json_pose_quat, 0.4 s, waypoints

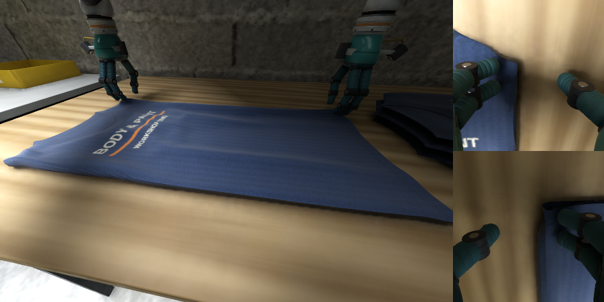R 612 -255 35, -2 0 -100, -100 7 2, 54, tips 0 -36 146, 12 35 147, -12 35 147. L 658 366 35, -2 2 -100, 100 -8 -2, 54, tips 0 36 146, 12 -35 147, -12 -35 147. Base. Head 5 38. Camera 190 7 184, 79 7 -62, 9 -100 0
{"right": {"position": [0.612, -0.255, 0.035], "rotation": [0.004, 0.683, -0.730, -0.007], "gripper": 0.054, "thumb": [0.000, -0.036, 0.146], "index": [0.012, 0.035, 0.147], "middle": [-0.012, 0.035, 0.147]}, "left": {"position": [0.658, 0.366, 0.035], "rotation": [0.012, -0.733, -0.680, 0.002], "gripper": 0.054, "thumb": [0.000, 0.036, 0.146], "index": [0.012, -0.035, 0.147], "middle": [-0.012, -0.035, 0.147]}, "base": [0.000, 0.000, 0.000], "head": [0.085, 0.662]}

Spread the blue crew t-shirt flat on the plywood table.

{"right": {"position": [0.572, -0.289, 0.158], "rotation": [0.033, 0.682, -0.730, 0.031], "gripper": 0.106, "thumb": [0.000, -0.062, 0.146], "index": [0.012, 0.061, 0.147], "middle": [-0.012, 0.061, 0.147]}, "left": {"position": [0.622, 0.369, 0.128], "rotation": [0.003, -0.733, -0.680, -0.001], "gripper": 0.096, "thumb": [0.000, 0.057, 0.146], "index": [0.012, -0.056, 0.147], "middle": [-0.012, -0.056, 0.147]}, "head": [0.082, 0.662]}
